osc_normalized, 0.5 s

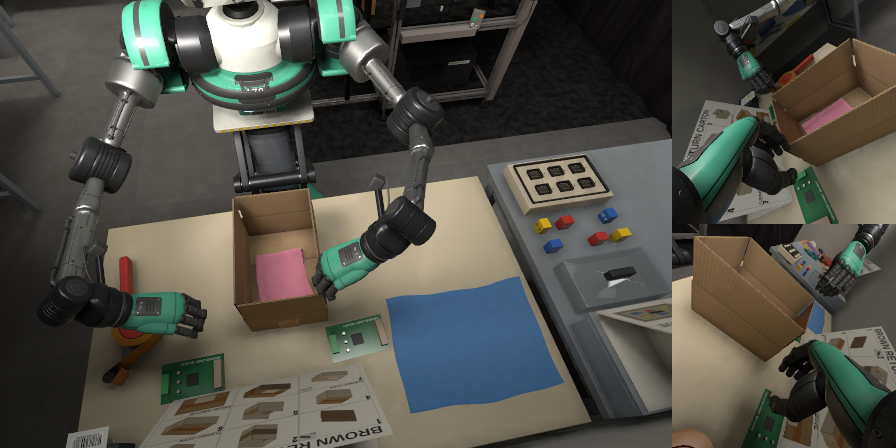R 610 -201 968, 1 0 -100, -1 100 0, 38, tips 15 20 124, 21 73 125, 4 74 125, -12 75 122, -27 76 110. L 597 123 1026, -1 1 -100, -7 100 1, 28, tips 15 -25 125, 21 -68 125, 4 -69 125, -13 -70 122, -27 -72 110. Base. Camera 879 65 1711, -50 9 -86, 17 99 0

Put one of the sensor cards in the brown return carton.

[0.000, 0.000, 0.000, 0.000, 0.000, 0.000, 0.21, 0.000, 0.000, 0.000, 0.000, 0.000, 0.000, 0.000, 0.000, 0.000, 0.000, 0.000, 0.000, 0.000, 0.000, 0.000, 0.002, 0.000, -0.001, 0.000, 0.000, 0.000, 0.41, 0.000, 0.000, 0.000, 0.000, 0.000, 0.000, 0.000, 0.000, 0.000, 0.000, 0.000, 0.000, 0.000, 0.000, 0.000, 0.352, -0.007, 0.000]
